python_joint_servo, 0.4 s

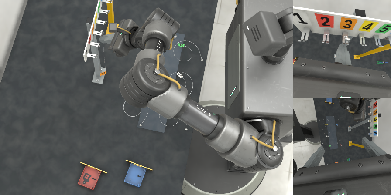R joints 11 134 42 141 -38 47 -76, 297 -233 625, 29 31 -91, 95 -4 30, 110. L joints 117 -14 -107 103 -70 -27 12, 535 -119 417, 71 -22 -67, -30 -95 -1, 0. Torso joints 886. Camera 401 556 1876, -1 -31 -95, -100 -6 3
right.servo_j([0.193, 2.340, 0.729, 2.465, -0.663, 0.812, -1.328])
right.gripper.move(0.110)
left.servo_j([2.042, -0.250, -1.875, 1.799, -1.223, -0.469, 0.204])
left.gripper.move(0.000)
torso.move(0.886)

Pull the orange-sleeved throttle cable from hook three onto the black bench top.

right.servo_j([0.192, 2.339, 0.729, 2.466, -0.663, 0.809, -1.329])
left.servo_j([2.062, -0.207, -1.859, 1.941, -1.183, -0.507, 0.186])
